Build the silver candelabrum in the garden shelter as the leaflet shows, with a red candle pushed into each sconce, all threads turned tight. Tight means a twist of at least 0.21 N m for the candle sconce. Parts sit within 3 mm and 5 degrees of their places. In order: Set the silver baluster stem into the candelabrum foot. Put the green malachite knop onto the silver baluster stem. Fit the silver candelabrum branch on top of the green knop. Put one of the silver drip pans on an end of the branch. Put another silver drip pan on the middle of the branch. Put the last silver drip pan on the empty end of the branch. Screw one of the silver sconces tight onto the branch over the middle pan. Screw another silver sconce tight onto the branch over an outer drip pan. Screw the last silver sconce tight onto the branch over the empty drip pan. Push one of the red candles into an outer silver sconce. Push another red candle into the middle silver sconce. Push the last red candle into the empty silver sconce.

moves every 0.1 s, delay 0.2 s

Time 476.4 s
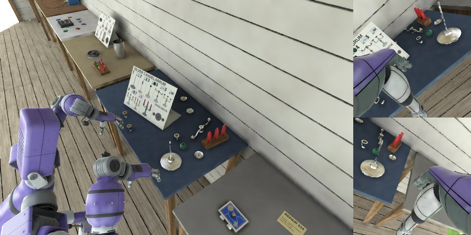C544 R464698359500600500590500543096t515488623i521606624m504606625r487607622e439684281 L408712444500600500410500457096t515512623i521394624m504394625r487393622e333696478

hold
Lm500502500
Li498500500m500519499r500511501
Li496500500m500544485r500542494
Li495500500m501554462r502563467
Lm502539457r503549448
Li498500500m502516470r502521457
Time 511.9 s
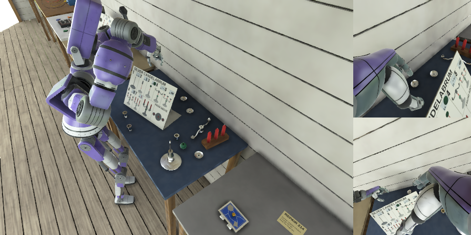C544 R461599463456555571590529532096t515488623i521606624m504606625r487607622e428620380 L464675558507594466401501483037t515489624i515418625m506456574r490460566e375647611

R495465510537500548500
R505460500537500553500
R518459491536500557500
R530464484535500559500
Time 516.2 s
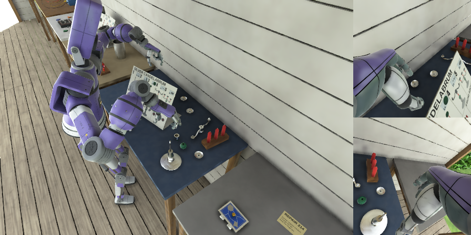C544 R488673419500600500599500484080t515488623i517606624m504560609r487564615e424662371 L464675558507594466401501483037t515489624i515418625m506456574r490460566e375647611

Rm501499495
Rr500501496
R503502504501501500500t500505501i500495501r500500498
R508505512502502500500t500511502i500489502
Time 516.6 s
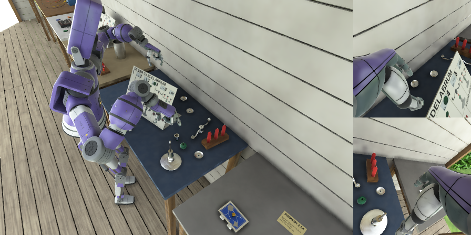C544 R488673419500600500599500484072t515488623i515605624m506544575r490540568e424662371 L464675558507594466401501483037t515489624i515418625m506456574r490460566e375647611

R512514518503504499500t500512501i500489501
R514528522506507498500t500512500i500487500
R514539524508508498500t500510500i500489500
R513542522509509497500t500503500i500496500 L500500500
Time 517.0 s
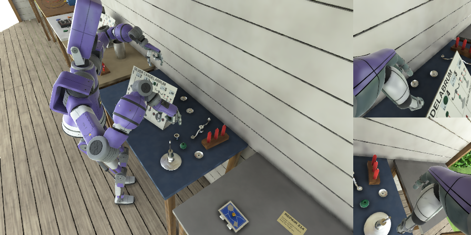C544 R491676423500600503598500480057t515498625i515595626m507544575r490540566e427665374 L464675558507594467401501483037t515489624i515418625m506456574r490460566e375647611

R512544521509509497500t500515500i500486500m500500497r500500498
R511546520509509496500t500503500i500498500m500500499r500500499
R510548518509509496500t500509499i500490499m500500499
R508547515508509496500t500496500i500505500m500500501r500500501e492524508
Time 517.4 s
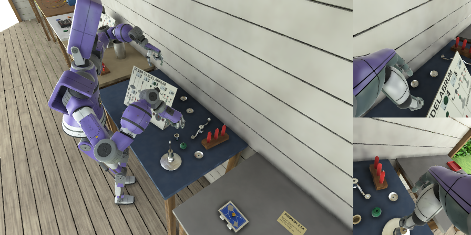C544 R497693434505599515595500468040t515508625i515583626m507544574r490540566e429675379 L464675558507594467401501483037t515489624i515418625m506456574r490460566e375647611

R506550514508509496500e490524508
R505550512508509495500e488526508
R504551509508510495500e485527509
R503550506508509495500e484525509
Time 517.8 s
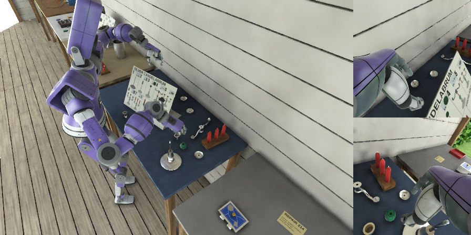C544 R501714441513596526589500455037t515511625i515582626m507544574r490540566e426686383 L464675558507594467401501483037t515489624i515418625m506456574r490460566e375647611

R501543503506507495500e485520507
R500536501
R500522501501501499500
hold
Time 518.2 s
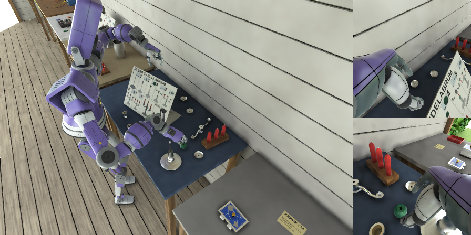C544 R503735445523591534583500444039t515509625i515584626m507544574r490540566e419697386 L464675558507594466401501483037t515489624i515418625m506456574r490460566e375647611

R500502499
hold
hold
R505507501
R510515502
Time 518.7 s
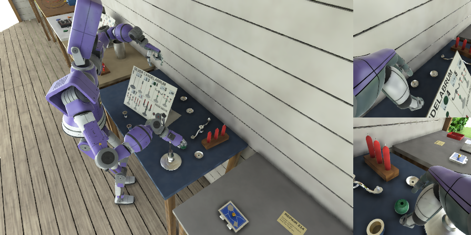C544 R503741445524591535583500444039t515509625i515584626m507544574r490540566e418699387 L464675558507594466401501483037t515489624i515418625m506456574r490460566e375647611

R512521504
R511523506
R507520507
R504516506
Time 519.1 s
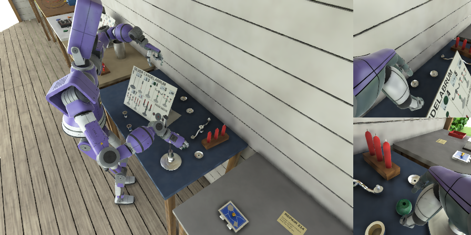C544 R506747446524591535583500444039t515509625i515584626m507544574r490540566e419701391 L464675558507594467401501483037t515489624i515418625m506456574r490460566e375647611

R502509503
hold
hold
Rt500502500i500498500
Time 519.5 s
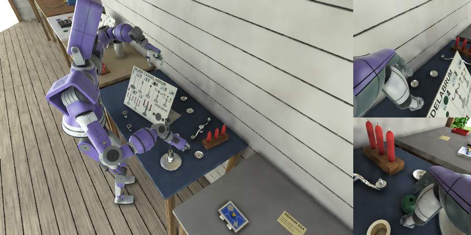C544 R508753448524591535583500444039t515509625i515584626m507544574r490540566e420704395 L464675558507594467401501483037t515489624i515418625m506456574r490460566e375647611

Rt500504500i500496500
Ri500496500
Rt500504500i500495500
Ri500495500
Rt500503500i500495500
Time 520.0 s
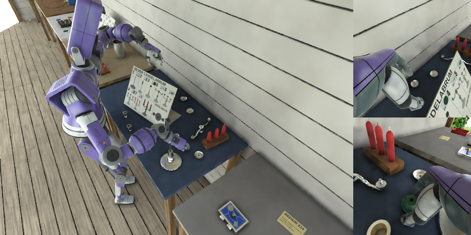C544 R508753448524591535583500444034t515513625i515580626m507544574r490540566e420704395 L464675558507594466401501483037t515489624i515418625m506456574r490460566e375647611

Rt500504500i500495500
Rt500504500i500494500
Rt500505500i500494500
Rt500505500i500494500
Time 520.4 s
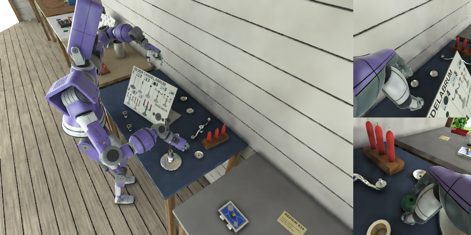C544 R508753448524591535583500444027t515517625i515573626m507544574r490540566e420704395 L464675558507594466401501483037t515489624i515418625m506456574r490460566e375647611

Rt500501499i500498499
Rt500506498i500493498m500500499r500500499
Rt500512498i501488497m500500497r500500497
Rt501516497i502485496
Ri502486497m500500497r500500497
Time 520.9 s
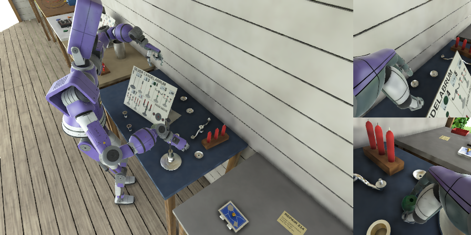C544 R508753448524591535583500444023t515519624i515570625m507544574r490540566e420704395 L464675558507594466401501483037t515489624i515418625m506456574r490460566e375647611

Rm500500497r500500497
Rm500500497
Ri502485496m500500497r500500497
hold
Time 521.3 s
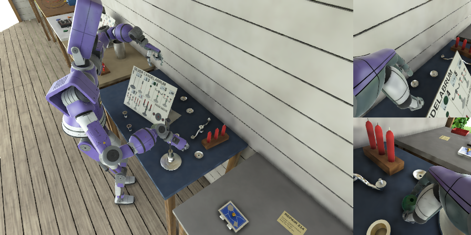C544 R508754448524591535583500444021t515520624i515569625m507544570r490540562e420704395 L464675558507594466401501483037t515489624i515418625m506456574r490460566e375647611

R500498500m500500497r500501497
R500489500
R500477499m500500497r500501498e505491493
R499464499e507486490
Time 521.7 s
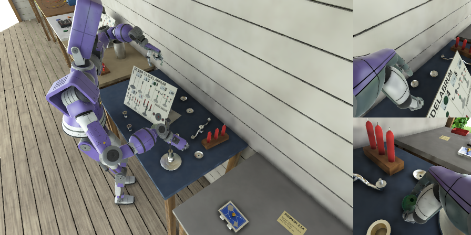C544 R508753448524591535583500444021t515520624i515569625m507544566r490540558e420704395 L465675558507594466401501483037t515489624i515418625m506456574r490460566e375647611

R498455498e508485490
R496449496m500501499r500502499e508483489
R494446494500500501500e508481487
R490447489e505479485
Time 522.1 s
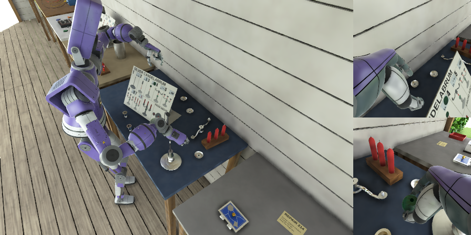C544 R508739448524591535583500444021t515520624i515569625m507544563r490541557e422700391 L465675558507594466401501483037t515489624i515418625m506456574r490460566e375647611

R486448483e500477481
R482454476499500501500e493475476
R478459470e486472471
R475468465e475468467
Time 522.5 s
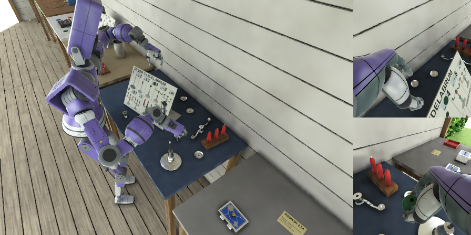C544 R504716443524591535582500443022t515520624i515569625m507545563r490543556e424691384 L465675558507594466401501483037t515489624i515418625m506456574r490460566e375647611

R474477462
R479489467
R485503477
R493504488
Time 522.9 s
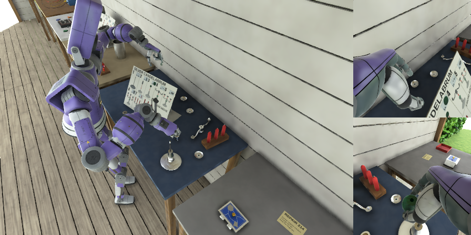C544 R494702428524591534582500443022t515520624i515569625m507545563r490543556e414677370 L465675558507594466401501483037t515489624i515418625m506456574r490460566e375647611

R498501496
hold
hold
hold
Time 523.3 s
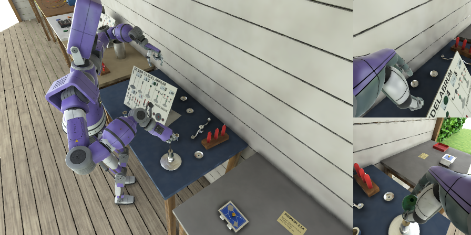C544 R490703422523591534582500443022t515520624i515569625m507545563r490543556e406670365 L465675558507594466401501483037t515489624i515418625m506456574r490460566e375647611

R500502500499500501500
R500504500499500502500
R500505500
R500505500
R500505500
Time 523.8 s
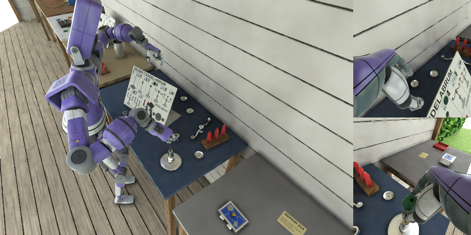C544 R490704422522592533582501443022t515520624i515569625m507545563r490543556e407671366 L464675558507594467401501483037t515489624i515418625m506456574r490460566e375647611

R500506500
R500506500
R500505500
R500505500
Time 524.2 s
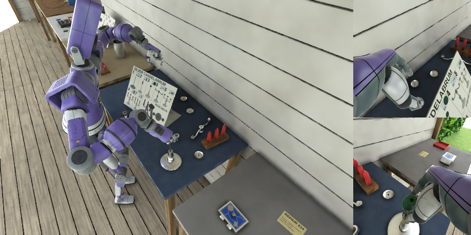C544 R490706422522592533582501443022t515520624i515569625m507545563r490543556e406672366 L464675558507594466401501483037t515489624i515418625m506456574r490460566e375647611

R500505500
R499504500
hold
hold
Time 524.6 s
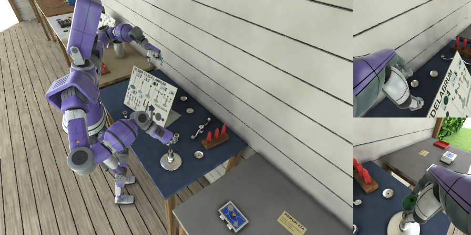C544 R490709422522592533582501443022t515520624i515569625m507545563r490543556e406673366 L464675558507594466401501483037t515489624i515418625m506456574r490460566e375647611

R500507500
R500516500
R500523500
R500530500
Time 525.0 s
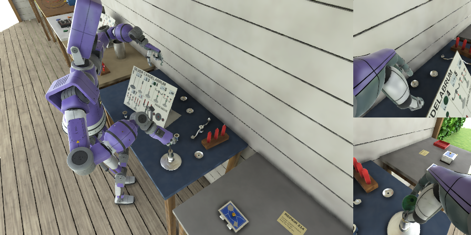C544 R490710422522592533582501443022t515520624i515569625m507545563r490543556e406673366 L465675558507594466401501483037t515489624i515418625m506456574r490460566e375647611

R500529500
R499525500
R499520500
R500514500
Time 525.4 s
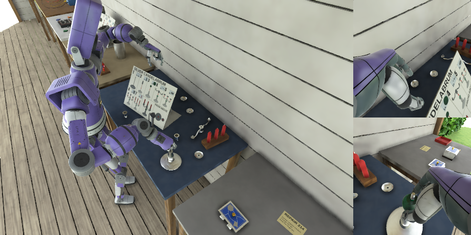C544 R490722422521592533582502443021t515520624i515568625m507545563r490543556e404678367 L465675558507594466401501483037t515489624i515418625m506456574r490460566e375647611

R500508500
hold
hold
hold
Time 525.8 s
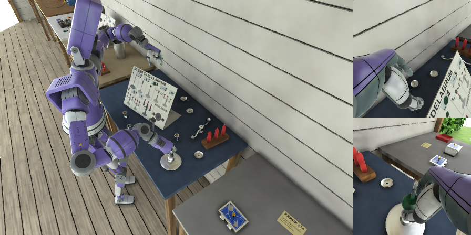C544 R490728422521592533582501443021t515521624i515568625m507545563r490543556e403680368 L465675558507594466401501483037t515489624i515418625m506456574r490460566e375647611

Rt500507499i501493499
Rt500501500i500499500
Rt500499500i500501500
Rt500498500i500501500
Rt500498500i500502500
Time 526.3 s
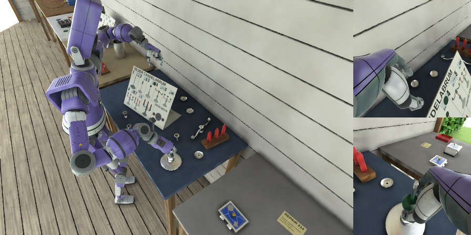C544 R490728422521592533582501443023t515520624i515570626m507545563r490543556e403681368 L464675558507594466401501483037t515489624i515418625m506456574r490460566e375647611

Rt500498500i500502500
Rt500493500i500510500m500499504r500498504
Rt500491500i500512500m500499506r500497506
Rt500494500m500500506r500497507
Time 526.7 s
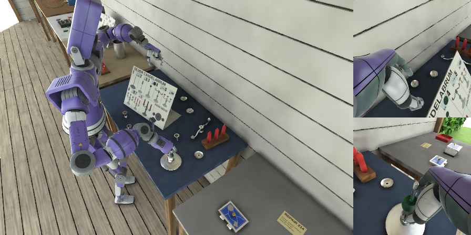C544 R490728422522592533582501443027t515517624i515573626m507545563r490543556e403681368 L464675558507594466401501483037t515489624i515418625m506456574r490460566e375647611

Rt500497500m499500506r500499506
Rm499500505
Ri500501500m500499504
Rr500500501
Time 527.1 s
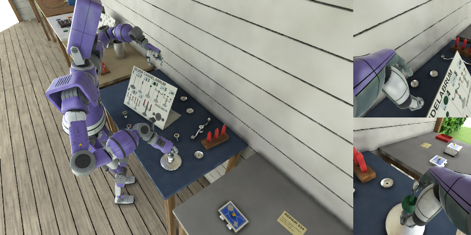C544 R490728422522592533582501443039t515509624i515584626m506544571r490540564e403680368 L464675558507594466401501483037t515489624i515418625m506456574r490460566e375647611

Rm500500501
R499495498
R496486495
R499478496e501484493
R508474501499499501500e510492499
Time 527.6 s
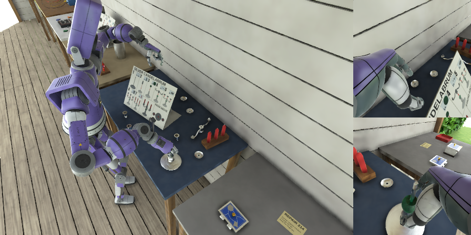C544 R490727422522592533582501443040t515509624i515584626m506544574r490540566e403680368 L465675558507594466401501483037t515489624i515418625m506456574r490460566e375647611

R521477511497497502500
R533486524495495503500
R538495534494494504500
R539497539494493503500
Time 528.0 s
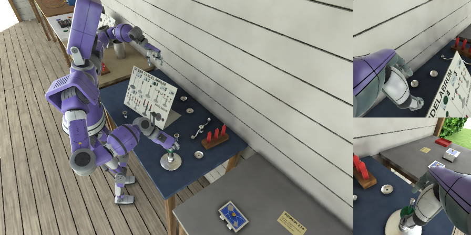C544 R493717423520593532583501445040t515509624i515584626m506544574r490540566e408678368 L464675558507594467401501483037t515489624i515418625m506456574r490460566e375647611

R537499541493493503500
R535500541493494503500
R535502542493494502500
R534504542493493502500
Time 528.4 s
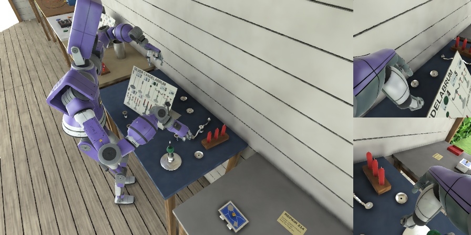C544 R509716438512596525589501454040t515509624i515584626m506544574r490540566e429688386 L465675558507594467401501483037t515489624i515418625m506456574r490460566e375647611

R532507544493493502500e533493546
R530509544493494502500
R528512543493494502500
R527516544494493501500
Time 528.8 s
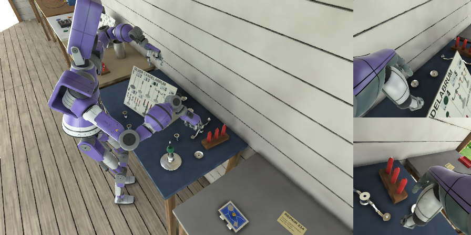C544 R524718457505599515593501463040t515509624i515584626m506544574r490540566e445687407 L465675558507594467401501483037t515489624i515418625m506456574r490460566e375647611

R524524542494493501500
R520531535493494501500
R514533526495496500500
R507531514497498499500
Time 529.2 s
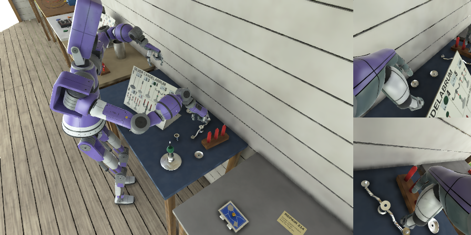C544 R535724475500600505596501472040t515509624i515584626m506544574r490540566e453683430 L465675558507594467401501483037t515489624i515418625m506456574r490460566e375647611

R502525505
R501513500
hold
hold
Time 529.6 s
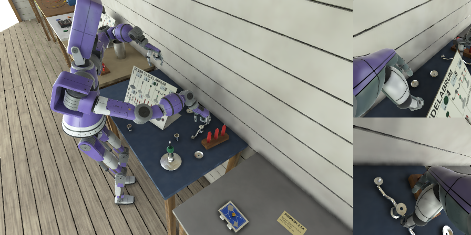C544 R539737483500600499597500476040t515509624i515584626m506544574r490540566e454682444 L464675558507594467401501483037t515489624i515418625m506456574r490460566e375647611

hold
hold
R500508500t500503500i500498500
R500517500t500505500i500496500
R500522500i500496500
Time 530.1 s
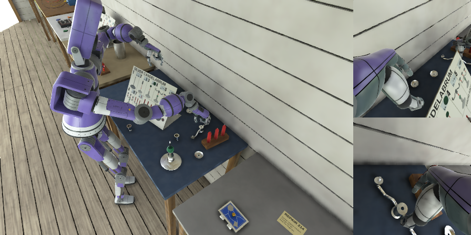C544 R539737483500600500597500476040t515509624i515584626m506544574r490540566e454683444 L464675558507594466401501483037t515489624i515418625m506456574r490460566e375647611

R500523500t500499500i500499500
R500521500t500504500i500495500m500500499
R500515500t500501500i500498500m500500501
R500507500t500503500i500497500m500499500
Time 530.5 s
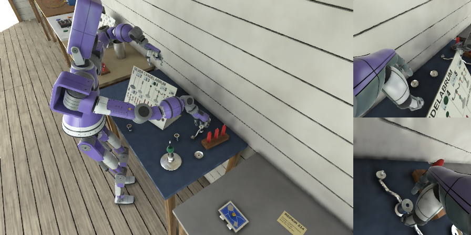C544 R539746483500600500597500476034t515513624i515581626m506544574r490540566e452684447 L464675558507594467401501483037t515489624i515418625m506456574r490460566e375647611

Rt500501500i500501500m500500501
hold
hold
Rt500505500i500495500
